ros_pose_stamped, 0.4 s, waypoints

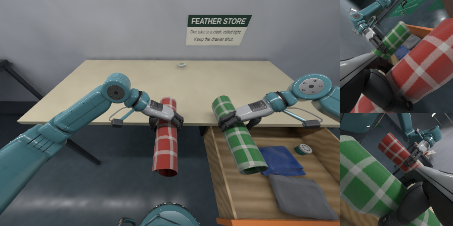R 424 -239 903, 0 15 -99, 0 99 15, 70, tips 15 0 124, 21 85 125, 4 85 126. L 424 12 903, 0 -14 -99, 1 99 -14, 69, tips 15 -5 124, 21 -89 125, 4 -90 125. Base. Head 0 49. Camera 185 0 1268, 66 0 -75, 0 -100 0
right_pose: {position: {x: 0.4239, y: -0.2388, z: 0.9026}, orientation: {x: 0.001, y: 0.997, z: 0.074, w: 0.000}}
right_gripper: {position: 0.0698}
right_thumb: {thumb_x: 0.0150, thumb_y: 0.0002, thumb_z: 0.1242}
right_index: {index_x: 0.0208, index_y: 0.0849, index_z: 0.1252}
right_middle: {middle_x: 0.0041, middle_y: 0.0852, middle_z: 0.1255}
left_pose: {position: {x: 0.4241, y: 0.0123, z: 0.9031}, orientation: {x: -0.003, y: -0.998, z: 0.070, w: 0.001}}
left_gripper: {position: 0.0691}
left_thumb: {thumb_x: 0.0153, thumb_y: -0.0053, thumb_z: 0.1243}
left_index: {index_x: 0.0214, index_y: -0.0891, index_z: 0.1253}
left_middle: {middle_x: 0.0039, middle_y: -0.0896, middle_z: 0.1254}
base: {forward: 0.0000, left: 0.0000, turn_left: 0.000}
head: {pan: 0.002, tilt: 0.851}

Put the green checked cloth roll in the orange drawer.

right_pose: {position: {x: 0.4236, y: -0.2388, z: 0.9033}, orientation: {x: 0.001, y: 0.997, z: 0.073, w: 0.000}}
right_gripper: {position: 0.0548}
right_thumb: {thumb_x: 0.0153, thumb_y: 0.0173, thumb_z: 0.1249}
right_index: {index_x: 0.0204, index_y: 0.0749, index_z: 0.1245}
right_middle: {middle_x: 0.0043, middle_y: 0.0791, middle_z: 0.1247}
left_pose: {position: {x: 0.4237, y: 0.0124, z: 0.9037}, orientation: {x: -0.003, y: -0.998, z: 0.070, w: 0.000}}
left_gripper: {position: 0.0541}
left_thumb: {thumb_x: 0.0161, thumb_y: -0.0210, thumb_z: 0.1240}
left_index: {index_x: 0.0213, index_y: -0.0802, index_z: 0.1254}
left_middle: {middle_x: 0.0040, middle_y: -0.0835, middle_z: 0.1245}
base: {forward: -0.0143, left: -0.0092, turn_left: 0.000}
